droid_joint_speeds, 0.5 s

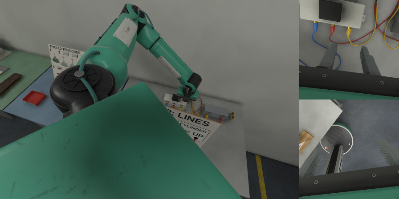R joints -24 132 34 114 -54 77 -138, 488 -309 595, 0 0 -100, 0 -100 0, 110. L joints 84 52 -123 107 -117 57 -74, 516 320 171, 12 9 -99, 62 -78 0, 45. Torso joints 918. Base. Head 57 56. Camera 94 60 847, 30 47 -83, 84 -54 0

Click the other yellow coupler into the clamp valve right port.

[0.00, 0.00, 0.00, 0.00, 0.00, 0.00, 0.00, 0.00, 0.00, -0.01, 0.00, 0.00, 0.00, 0.00, 0.00, 0.59, 0.000, 0.000, 0.000, 0.000, 0.00, 0.00]
